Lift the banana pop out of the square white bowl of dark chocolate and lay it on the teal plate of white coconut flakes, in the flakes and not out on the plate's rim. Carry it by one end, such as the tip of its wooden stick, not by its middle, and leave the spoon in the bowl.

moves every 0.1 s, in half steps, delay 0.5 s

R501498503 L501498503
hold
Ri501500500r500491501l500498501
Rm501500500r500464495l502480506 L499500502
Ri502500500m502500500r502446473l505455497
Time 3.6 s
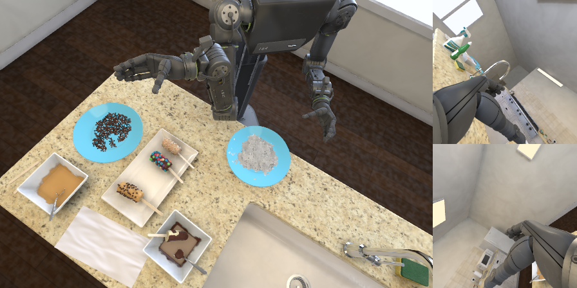C566 R467602334450483415414505550081t513490603i518589604m503590605r489590602l476588586e526682369 L600660342424487436435509576081t513510603i518411604m503411605r489410602l476412586e638704451

Rr502455456l506447474
R499500504l504465460
hold
Rl500501485
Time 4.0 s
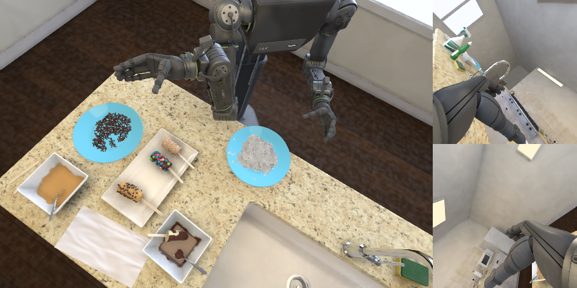C566 R467602334450483415414505550081t513490603i518589604m503590605r489585603l477586587e526682369 L600660342424487436435509576081t513510603i518411604m503411605r489410602l476412586e638704451

Ri500499500r500500495l500500496
R505492491501500503500t500506501i500491501m500494500l500500498
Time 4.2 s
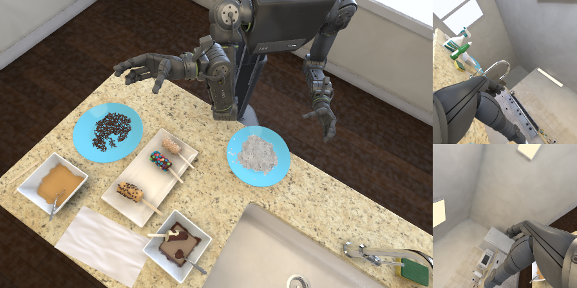C566 R467602334450483415414505550081t513490603i519589604m505590605r490545589l479556590e526682369 L600660342424487436435509576081t513510603i518411604m503411605r489410602l476412586e638704451

R513486473504498508500t500511501i500486501m500488500
R526476448508496513500t500511501i500486501m500488500
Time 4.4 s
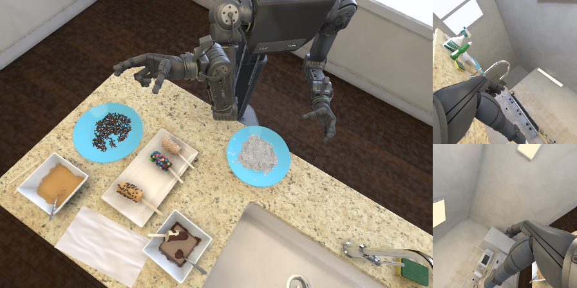C566 R467602334450483415414505550081t513490603i520589604m505590605r491534562l482531559e526682369 L600660342424487436435509576081t513510603i518411604m503411605r489410602l476412586e638704451

R538466424512496521500t500513500i500490500m500488500
R548462408514496528500t500505500i500496500m500495500
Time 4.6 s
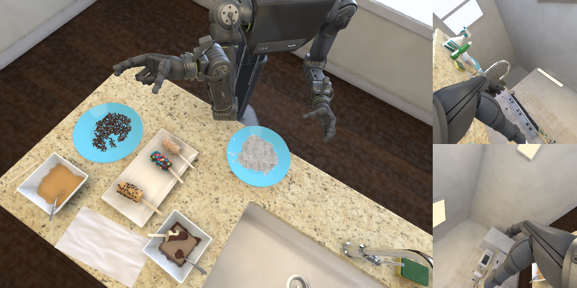C566 R467603334450483415414505550081t513489603i520589604m505590605r491533559l482533552e526682369 L600660342424487436435509576081t513510603i518411604m503411605r489410602l476412586e638704451

R555460400518498535500t500506500i500497500m500495500e461484483
R558464401518500542500t500505500i500498500e445488488
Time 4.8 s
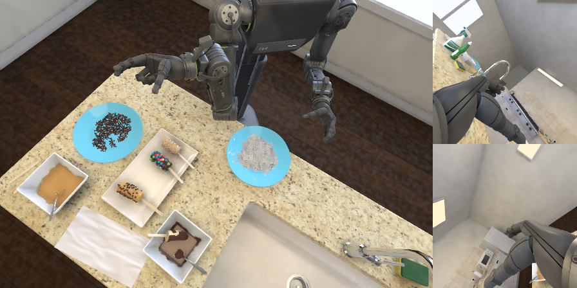C566 R467602333450483415414504550080t513492604i520584605m505587605r491533556l482533551e526682369 L600660342424487436435509576081t513510603i518411604m503411605r489410602l476412586e638704451

R556470407516502546500t501518499i500492500m500492499r500501498l501500498e442490491
R553480419514504547500t500504500i500498500m500498500r500501500l501500500e452494499
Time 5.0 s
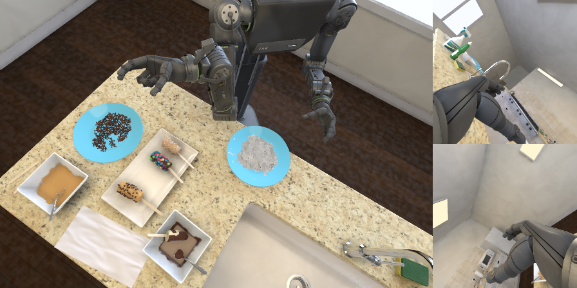C566 R469600329451483414413499549064t513500605i520575606m505578605r491533555l482533550e525680368 L600660342424487436435509576081t513510603i518411604m503411605r489410602l476412586e638704451

R549488428512504546500t500498500i500501500e466498501
R547494436511504548500r500500501l500500501e473502506
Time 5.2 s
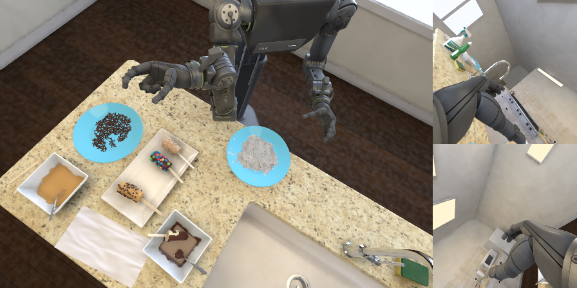C566 R473597320453483413413490549056t513505604i520572605m505574605r491533555l482533550e524679366 L600660342424487436435509575081t513510603i518411604m503411605r489410602l476412586e638704451

R543500441511504548500
R539506446509502549500
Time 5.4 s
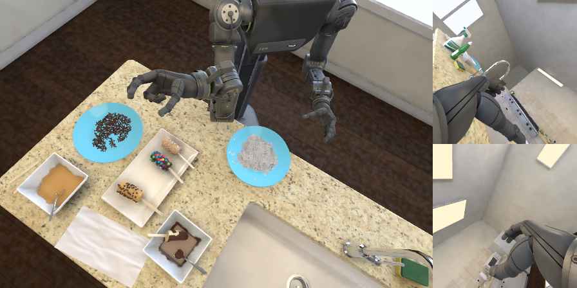C566 R478594312455482413415478548051t513508605i520570606m505572605r491533555l482533550e519678365 L600660342424487436435509576081t513510603i518411604m503411605r489410602l476412586e638704451

R536510451509500549500
R532516454509500549500
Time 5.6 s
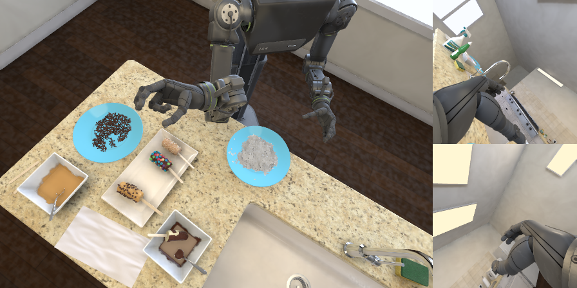C566 R483592305456480413420465548041t513515604i520567606m505569605r491534555l482533549e516677365 L599660342424487436435509576081t513510603i518411604m503411605r489410602l476412586e638704451

R529520457509498547500
R529526457509498547500
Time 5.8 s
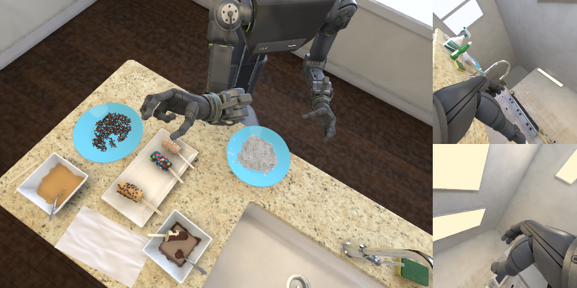C566 R486592299458477412426453548048t513509605i520570606m505571605r491534555l482533550e514678365 L600660342424487436435509576081t513510603i518411604m503411605r489410602l476412586e638703451

R527530458511496548500
R527536458511494548500
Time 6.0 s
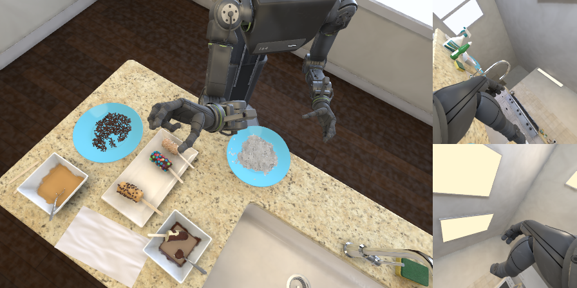C566 R490592295460473412434442548049t513508605i520570606m505571605r491534555l482533550e510678366 L600660342424487436435509576081t513510603i518411604m503411605r489410602l476412586e638703451

R524540460514492547500
R522546459516492546500
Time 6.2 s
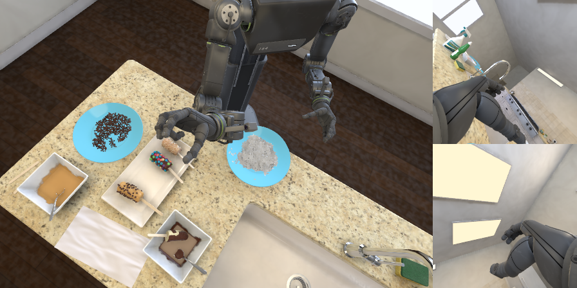C566 R493593291464470412443432546050t513508605i520570606m505571605r491534555l482533550e505678368 L600660342424487436435509576081t513510603i518411604m503411605r489410602l476412586e638703451

R522550459519490544500
R520556458521490543500
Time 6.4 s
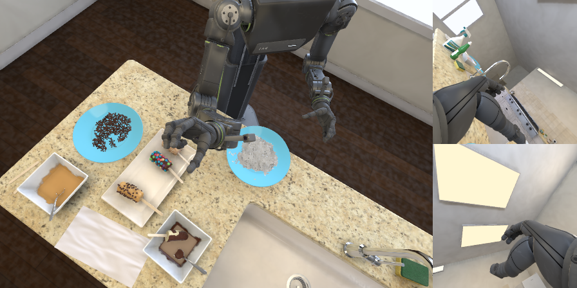C566 R495596287469468411453424544050t513508605i520570606m505571605r491534555l482533550e500678369 L600660342424487436435509576081t513510603i518411604m503411605r489410602l476412586e638703451

R518560460524488542500
R516564459526488541500
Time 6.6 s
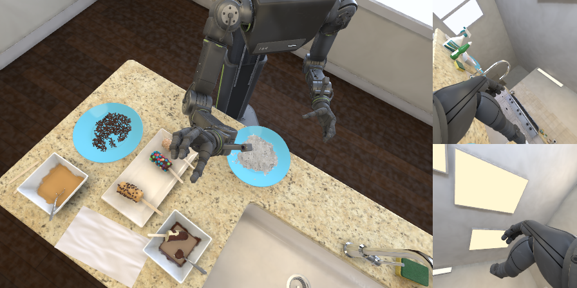C566 R498599283475467409463416541050t513508605i520570606m505571605r491534555l482533550e495678370 L600660342424487436435509576081t513510603i518411604m503411605r489410602l476412586e638703451

R513568460527488539500
R511572460530488535500
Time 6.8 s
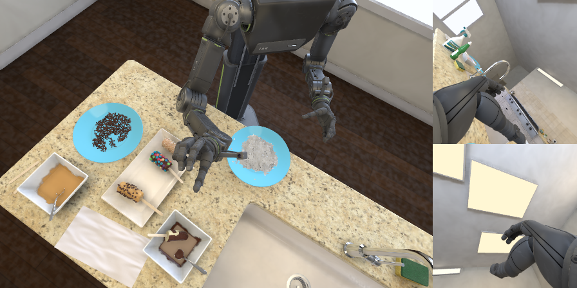C566 R499603279481468407474411536050t513508605i520570606m505571605r491534555l482533550e491677372 L599660342424487436435509576081t513510603i518411604m503411605r489410602l476412586e638703451

R507574460533490534500
R505578461535490533500e462470506
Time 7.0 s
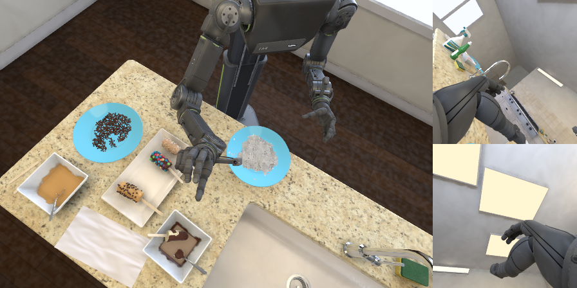C566 R502608275487472405484406530050t513508605i520570606m505571605r491534555l482533550e486675373 L599660342424487436435509576081t513510603i518411604m503411605r489410602l476412586e638703451

R502580463538492532500e467470504
R497580465539492528500
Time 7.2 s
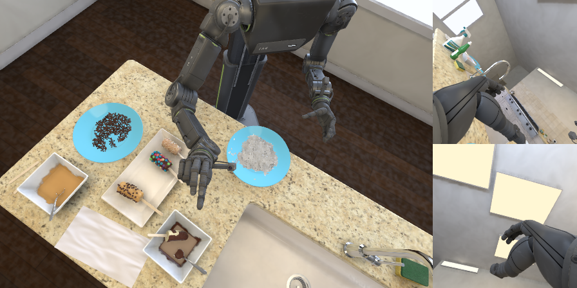C566 R503613272494478403495403523050t513508605i520570606m505571605r491534555l482533550e482673374 L599660342424487436435509576081t513510603i518411604m503411605r489410602l476412586e638703451

R494580466542494527500
R492582468542496525500
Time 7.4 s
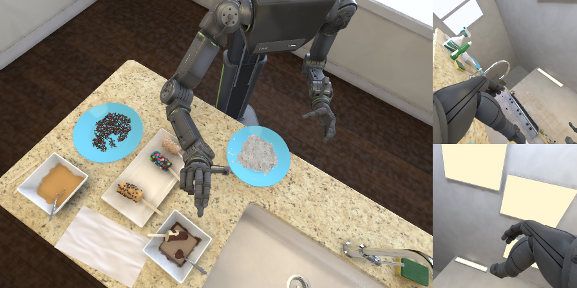C566 R504620268499486401504401514050t513508605i520570606m505571605r491534555l482533550e479671375 L599660342424487436435509576081t513510603i518411604m503411605r489410602l476412586e638703451

R489582469545498524500
R488580473544498521500e537532491
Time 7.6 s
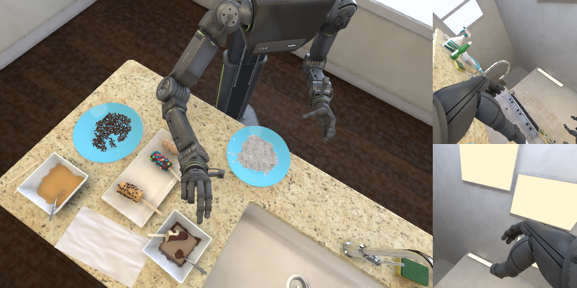C566 R505627264502495400513401505050t513508605i520570606m505571605r491534555l482533550e476669376 L599660342424487436435509576081t513510603i518411604m503411605r489410602l476412586e638703451

R485578476544500519500e561550487
R480578478545502517500e569548483
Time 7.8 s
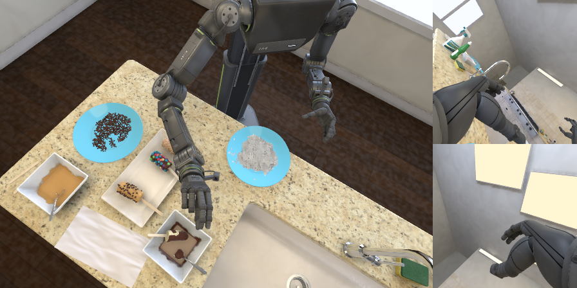C566 R504634261504507400521403494050t513508605i520570606m505571605r491534555l482533550e474667376 L599660342424487436435509576081t513510603i518411604m503411605r489410602l476412586e638703451

R473580480547508516500e559530480
R469578485547512516500e545514479
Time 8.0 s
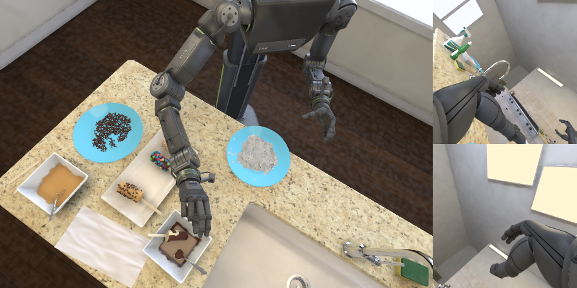C566 R503642258504519402529406483050t513508605i520570606m505571605r491534555l482533550e474666376 L599660342424487436435509576081t513510603i518411604m503411605r489410602l476412586e638703451

R468572489548514514500
R466566493546516513500
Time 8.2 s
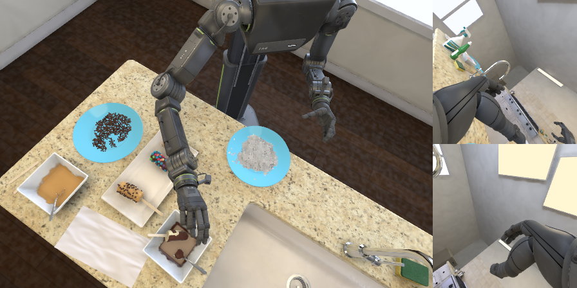C566 R502649256503532405534411471050t513508605i520570606m505571605r491534555l482533550e478670375 L599660342424487436435509576081t513510603i518411604m503411605r489410602l476412586e638704451

R466558495545518511500
R465552497542520512500
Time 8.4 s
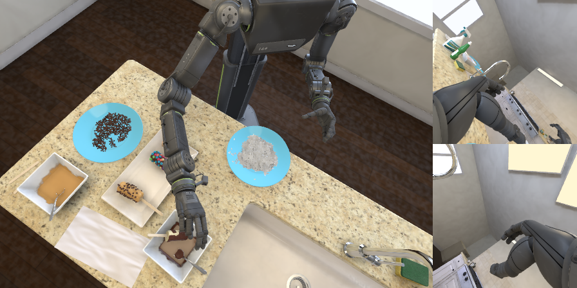C566 R501655254501543410539417460050t513508605i520570606m505571605r491534555l482533550e483673373 L599660342424487436435509576081t513510603i518411604m503411605r489410602l476412586e638704451

R464548501543522510500
R463544504543524510500
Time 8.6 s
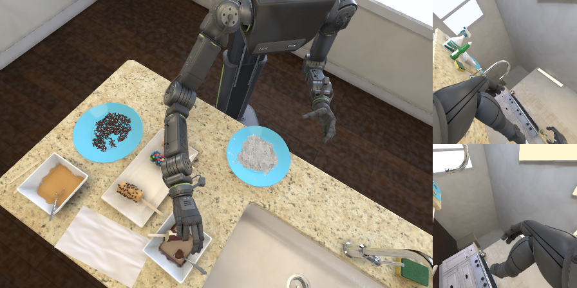C566 R498663253496555417541425448050t513508605i520570606m505571605r491534555l482533550e486674372 L599660342424487436435509576081t513510603i518411604m503411605r489410602l476412586e638704451

R461538508541526510500
R462532513539528511500
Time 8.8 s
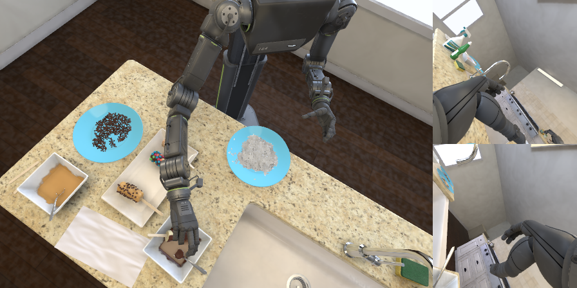C566 R495669252490565425541434437050t513508605i520570606m505571605r491534555l482533550e488673370 L599660342424487436435509576081t513510603i518411604m503411605r489410602l476412586e638704451

R461526514537530510500
R463520515535532510500
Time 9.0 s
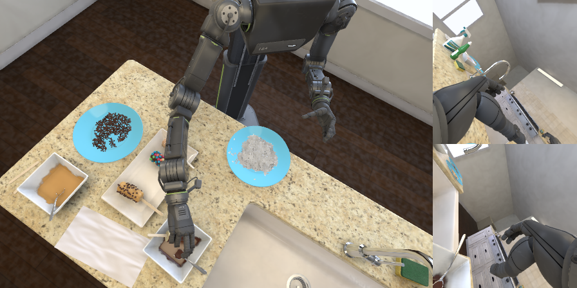C566 R491674252484574434539444427050t513508605i520570606m505571605r491534555l482533550e489672368 L599660342424487436435509576081t513510603i518411604m503411605r489410602l476412586e638704451

R465514518535532510500
R468508519530532510500
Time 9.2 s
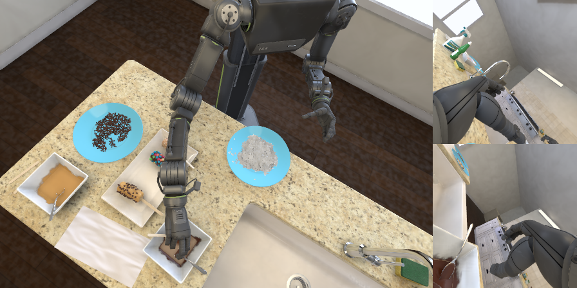C566 R488678252478581445535454418050t513508605i520570606m505571605r491534555l482533550e490670366 L599660342424487436435509576081t513510603i518411604m503411605r489410602l476412586e638704451

R474504521527530509500
R479500518519526506500
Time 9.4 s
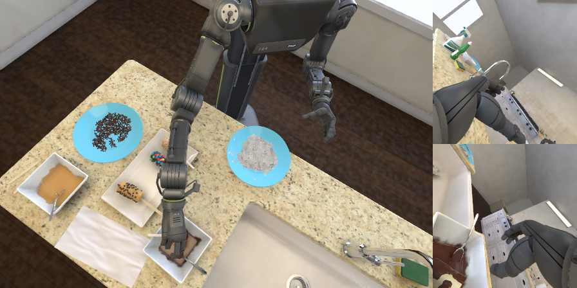C566 R484681253472585456530464411050t513508605i520570606m505571605r491534555l482533550e491668364 L599660342424487436435509576081t513510603i518411604m503411605r489410602l476412586e638704451

R484498516515520507500
R490496511509514505500
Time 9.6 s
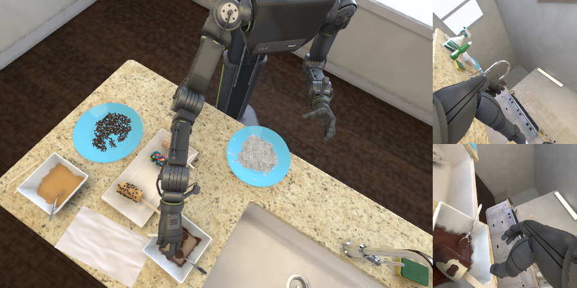C566 R481683255466588468522474406050t513508605i520570606m505571605r491534555l482533550e492665362 L599660342424487436435509576081t513510603i518411604m503411605r489410602l476412586e638704451

hold
hold
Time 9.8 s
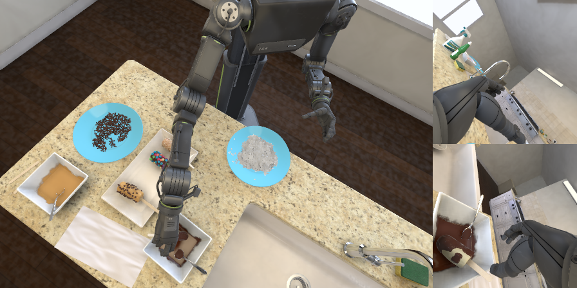C566 R478684256461590479514484402050t513508605i520570606m505571605r491534555l482533550e494663360 L599660342424487436435509576081t513510603i518411604m503411605r489410602l476412586e638704451

hold
hold
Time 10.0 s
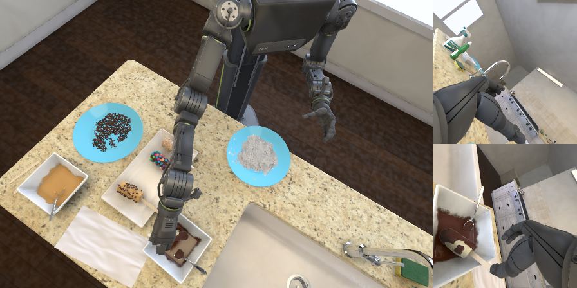C566 R476684258458590487507489401050t513508605i520570606m505571605r491534555l482533550e494661359 L599660342424487436435509576081t513510603i518411604m503411605r489410602l476412586e638704451

hold
hold
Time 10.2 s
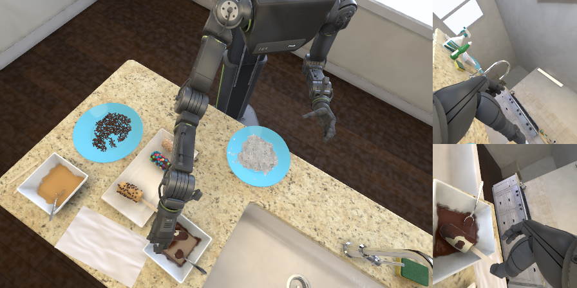C566 R475684259456590491503492400050t513508605i520570606m505571605r491534555l482533550e495660359 L599660342424487436435509576081t513510603i518411604m503411605r489410602l476412586e638704451

R503496505
hold
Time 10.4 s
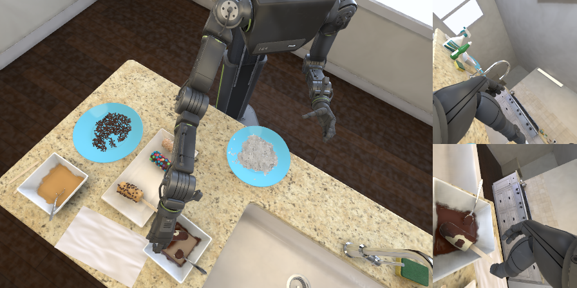C566 R475684259456589492503492400050t513508605i520570606m505571605r491534555l482533550e495660359 L599660342424487436435509576081t513510603i518411604m503411605r489410602l476412586e638704451

hold
R503498505
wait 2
R501500503t500502500m500499500
R497512503502500501500t500506500i500495500m500495500
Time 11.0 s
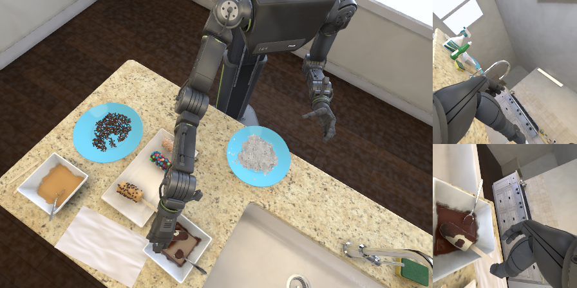C566 R475684259456589492503492400050t513508605i520570606m505571605r491534555l482533550e495661359 L599660342424487436435509576081t513510603i518411604m503411605r489410602l476412586e638704451

R491528501
R485540501504500499500t500505500m500495500
R481546500504502499500t500504500i500495500m500495500
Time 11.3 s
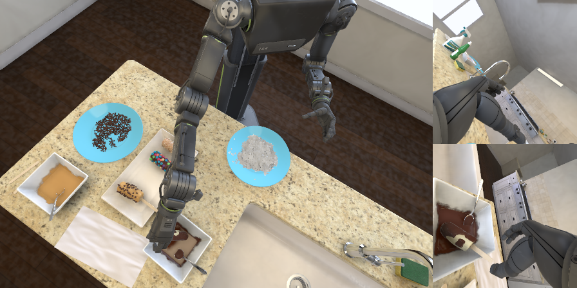C566 R475684259456589492503492400050t513508605i520570606m505571605r491534555l482533550e495661359 L599660342424487436435509576081t513510603i518411604m503411605r489410602l476412586e638704451

R481544500t500504500i500495500m500495500
R483538501502502501500t500504500i500495500m500495500
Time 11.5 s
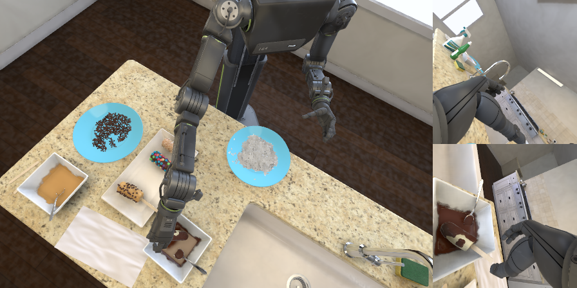C566 R475685259456589492503492400047t513510605i520569606m505570605r491534555l482533550e495661359 L599660342424487436435509576081t513510603i518411604m503411605r489410602l476412586e638704451

R489528501t500504500i500494500m500495500
R493518502t500504500i500494500m500495500
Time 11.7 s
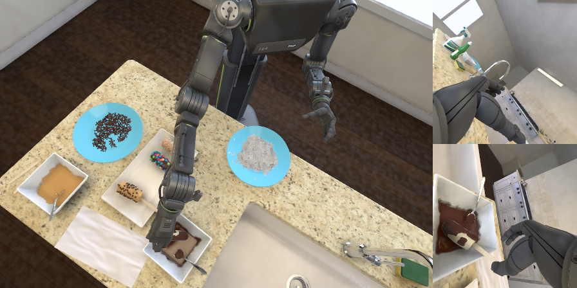C566 R474688259456590493503493400040t513513605i520566606m505566605r491534555l482533550e495661359 L599660342424487436435509576081t513510603i518411604m503411605r489410602l476412586e638704451

R497510503t500504500i500494500m500495500
Rt500504500i500494500m500495500
